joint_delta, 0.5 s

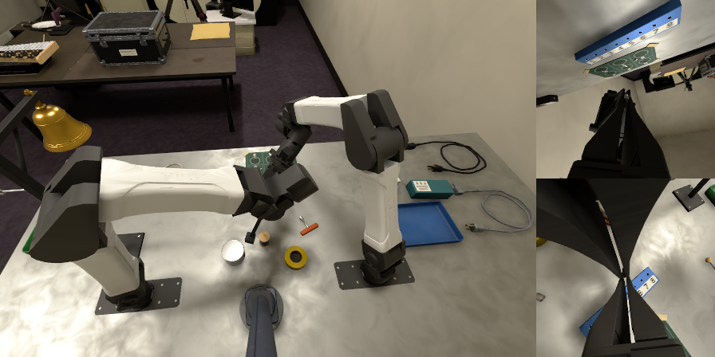R joints 24 31 90 74 43 36, 293 -38 902, -46 60 -65, 43 80 42, 4. L joints 74 10 108 31 139 22, 274 -33 912, 82 -13 -57, 41 82 41, 6. Camera -86 -7 1437, 60 -6 -80, -9 -100 0

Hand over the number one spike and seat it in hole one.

R499507498494500500508 L500500500500500500499
